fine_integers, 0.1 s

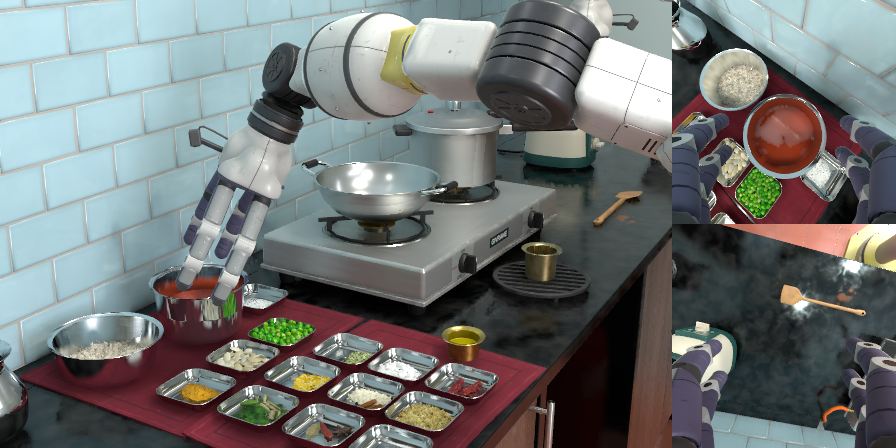R 517 -868 239, 0 0 -100, 0 100 0, 202, tips 29 -117 235, 29 116 235, -29 116 235, -29 -116 235. L 1038 191 129, 42 19 -89, 40 -92 -1, 186, tips 29 106 235, 29 -105 235, -29 -105 235, -29 106 235. Camera 390 1494 655, 29 -90 -31, -95 -31 -1
51705,-86765,23865,12,31414,-8,20170,2948,-11659,23465,2948,11636,23472,-2948,11636,23472,-2948,-11636,23472,103833,19068,12879,-28908,-6027,-7087,18614,2938,10634,23494,2948,-10540,23495,-2948,-10517,23497,-2948,10606,23493

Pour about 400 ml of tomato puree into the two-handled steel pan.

51691,-86776,23874,14,31413,-1,20170,2948,-11659,23465,2948,11634,23473,-2948,11634,23473,-2948,-11634,23473,104317,19360,9883,-28920,-6015,-7167,18613,2939,10627,23498,2948,-10579,23486,-2948,-10534,23496,-2948,10599,23501
